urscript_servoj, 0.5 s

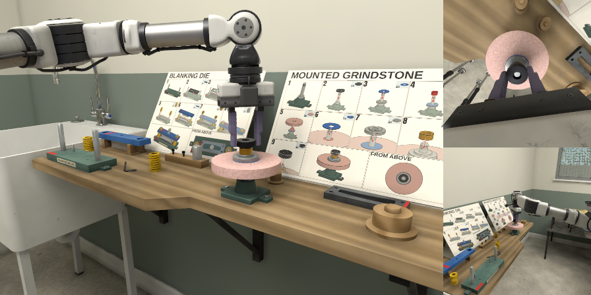R joints -30 99 90 76 81 92 74, 841 -87 126, 0 -1 -100, 87 -50 0, 40. Torso joints 635. Base. Camera 377 -598 277, 60 77 -23, 79 -62 -2
servoj([-0.5266, 1.7307, 1.5790, 1.3250, 1.4091, 1.5975, 1.2920])
rq_move(162)
set_torso([0.635])
set_base([0.000, 0.000, 0.0000])

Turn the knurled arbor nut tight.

servoj([-0.5329, 1.7083, 1.5498, 1.3390, 1.4445, 1.6132, 2.1461])
rq_move(182)
set_base([0.000, 0.000, 0.0003])
